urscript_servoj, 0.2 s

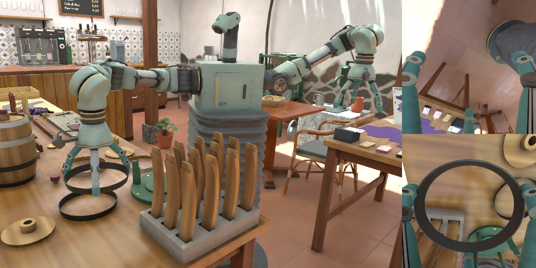R joints 104 52 -106 56 -115 109 -38, 567 -502 194, 0 0 -100, -100 -9 0, 142, tips 0 -88 143, 77 45 142, -78 44 142. L joints -7 122 19 114 -89 104 -93, 351 405 333, 0 0 -100, 0 -100 0, 142, tips 0 82 147, 71 -41 147, -71 -41 147. Torso joints 371. Base. Camera 1328 -385 545, -94 19 -30, 19 98 3
servoj([1.8101, 0.9084, -1.8511, 0.9813, -2.0151, 1.9091, -0.6556]) # right
rq_move(0) # right
set_thumb([0.000, -0.088, 0.143]) # right
set_index([0.077, 0.045, 0.142]) # right
set_middle([-0.078, 0.044, 0.142]) # right
servoj([-0.1148, 2.1291, 0.3230, 1.9830, -1.5614, 1.8150, -1.6213]) # left
rq_move(0) # left
set_thumb([0.000, 0.082, 0.147]) # left
set_index([0.071, -0.041, 0.147]) # left
set_middle([-0.071, -0.041, 0.147]) # left
set_torso([0.371])
set_base([0.000, 0.000, 0.0000])

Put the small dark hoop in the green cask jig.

servoj([1.9796, 0.9079, -1.9098, 1.0277, -2.0550, 2.0725, -0.6874]) # right
set_thumb([0.000, -0.070, 0.149]) # right
set_index([0.053, 0.031, 0.151]) # right
set_middle([-0.054, 0.031, 0.151]) # right
servoj([-0.1127, 2.1284, 0.3222, 1.9842, -1.5619, 1.8156, -1.6211]) # left
set_base([0.000, 0.000, -0.0002])
